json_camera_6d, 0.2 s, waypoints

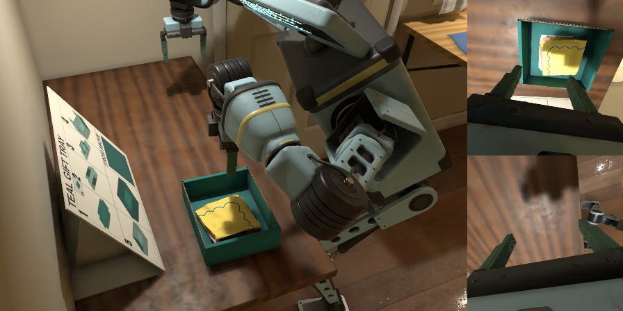R -155 -318 1384, -2 76 65, 94 -20 27, 109. L -13 3 988, -3 74 67, 19 67 -72, 77. Base. Camera 823, 2 -76 -65
{"right": {"position": [-0.155, -0.318, 1.384], "rotation": [-0.332, -0.618, 0.712, 0.943, -0.198, 0.268], "gripper": 0.109}, "left": {"position": [-0.013, 0.003, 0.988], "rotation": [0.982, -0.106, 0.159, 0.188, 0.667, -0.721], "gripper": 0.077}, "base": [0.000, 0.000, 0.000]}

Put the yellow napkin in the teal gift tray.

{"right": {"position": [-0.155, -0.317, 1.385], "rotation": [-0.332, -0.618, 0.712, 0.943, -0.199, 0.267], "gripper": 0.109}, "left": {"position": [-0.019, -0.021, 1.008], "rotation": [0.993, -0.064, 0.103, 0.120, 0.647, -0.753], "gripper": 0.083}, "base": [0.000, 0.000, 0.000]}
